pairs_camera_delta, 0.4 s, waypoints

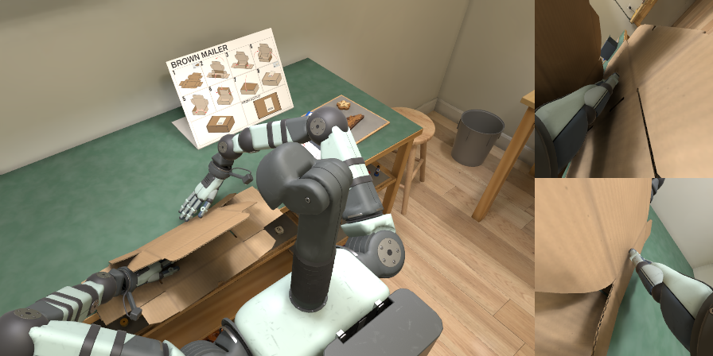R -158 88 1236, 8 69 72, -84 43 -32, 25, tips 49 88 60, 23 121 81, 3 129 86, -15 122 82. L -281 272 1131, 14 53 83, -57 73 -38, 25, tips 47 -87 63, 22 -121 81, 4 -129 85, -15 -121 83. Base. Camera 1753, 1 -72 -70

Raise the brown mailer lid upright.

R: position x=+10 y=-69 z=+86 rotation rx=+1.6 ry=+2.4 rz=+0.2 grip=+4 thumb thumb_x=+1 thumb_y=-3 thumb_z=+5 index index_x=+0 index_y=+1 index_z=-1 middle middle_x=+0 middle_y=+0 middle_z=+0 | L: position x=-4 y=+10 z=+4 rotation rx=-4.0 ry=-1.3 rz=+0.8 grip=-14 thumb thumb_x=+0 thumb_y=+0 thumb_z=+0 index index_x=+0 index_y=+3 index_z=+3 middle middle_x=-2 middle_y=+14 middle_z=+13 ring ring_x=-1 ring_y=+8 ring_z=+8 | base forward=+0 left=+0 turn_left=+0.0
